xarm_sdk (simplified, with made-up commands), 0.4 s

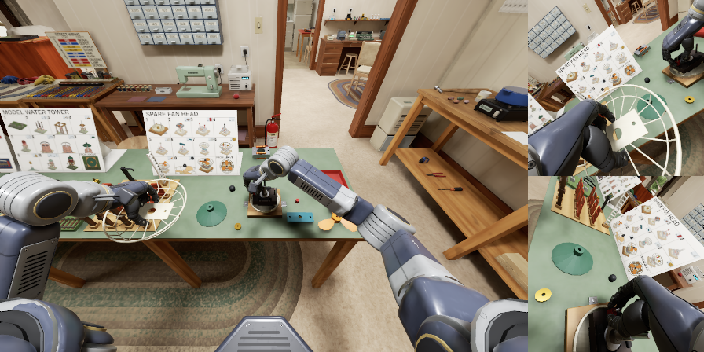R 549 32 86, 4 -3 -100, 63 78 0, 6, tips 16 35 124, 23 55 125, 6 56 125, -10 40 62, -21 39 56. L 383 309 194, 0 -6 -100, -100 0 0, 33, tips 15 -14 124, 16 -79 125, 6 -45 63, -10 -42 56, -22 -42 51. Base. Head 0 45. Camera 106 -7 608, 71 0 -70, 0 -100 0
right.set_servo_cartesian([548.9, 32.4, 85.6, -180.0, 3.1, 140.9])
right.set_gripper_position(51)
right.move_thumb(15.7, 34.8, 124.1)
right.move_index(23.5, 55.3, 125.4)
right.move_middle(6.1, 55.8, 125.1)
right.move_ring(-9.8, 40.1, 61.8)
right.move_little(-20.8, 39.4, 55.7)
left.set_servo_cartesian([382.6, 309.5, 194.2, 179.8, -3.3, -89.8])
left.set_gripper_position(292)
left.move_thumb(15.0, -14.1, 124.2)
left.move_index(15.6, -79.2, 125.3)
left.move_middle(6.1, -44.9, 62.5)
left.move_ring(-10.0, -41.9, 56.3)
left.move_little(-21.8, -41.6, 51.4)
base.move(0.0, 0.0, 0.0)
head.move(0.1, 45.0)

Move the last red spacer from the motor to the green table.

right.set_servo_cartesian([549.3, 33.3, 117.5, -180.0, 3.1, 141.0])
right.set_gripper_position(0)
right.move_thumb(15.9, 44.3, 121.1)
right.move_index(22.4, 49.9, 123.5)
right.move_middle(5.6, 51.1, 123.0)
right.move_ring(-9.7, 41.0, 57.5)
right.move_little(-20.9, 39.4, 53.5)
left.set_servo_cartesian([382.6, 309.4, 194.6, 179.8, -3.4, -89.8])
left.set_gripper_position(158)
left.move_thumb(16.0, -28.3, 122.5)
left.move_index(16.4, -64.2, 123.3)
left.move_middle(6.1, -44.9, 62.4)
left.move_ring(-10.4, -41.4, 56.8)
left.move_little(-21.3, -41.2, 51.7)
base.move(-0.1, 0.0, 0.0)
head.move(0.0, 45.0)
